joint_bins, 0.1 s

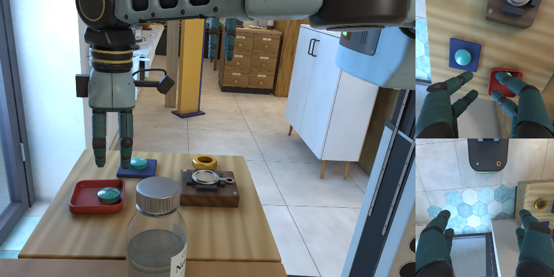R joints 101 26 -85 105 101 -96 -10, 409 -39 184, 0 0 -100, 0 100 0, 112, tips 19 -66 131, 19 66 131, -19 66 131, -19 -66 131. L joints 94 42 -103 71 -85 81 134, 575 283 57, 1 1 -100, -26 96 0, 37, tips 18 26 131, 19 -27 131, -19 -20 129, -19 20 130. Torso joints 708. Base. Camera 441 776 299, -2 -92 -38, -100 -1 8

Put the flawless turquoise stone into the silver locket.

128 128 128 128 128 128 128 255 128 128 128 128 128 128 128 128 128 128 128 128 127 127 127 132 126 126 139 79 128 128 128 128 128 128 128 128 128 128 128 128 128 128 128 128
